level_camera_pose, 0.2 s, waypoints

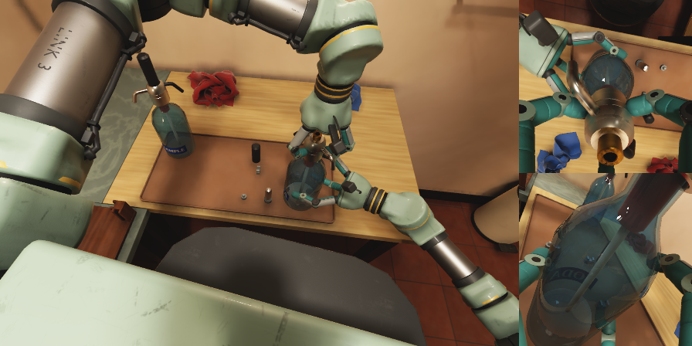R 131 548 349, -81 20 56, 57 -1 82, 106, tips 0 -71 146, 50 28 147, -46 31 147. L 119 425 339, -1 100 1, -84 0 -54, 40, tips 0 32 132, 23 -13 132, -23 -12 132. Base. Head 14 57. Camera 1471, 0 84 54, 100 0 0
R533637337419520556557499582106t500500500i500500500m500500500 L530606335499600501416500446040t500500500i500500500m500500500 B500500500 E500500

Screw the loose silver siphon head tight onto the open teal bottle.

R532638337419520555556500583091t502540499i475472494m505472498 L530606335500600500415500447042t500501502i502499500m498499500
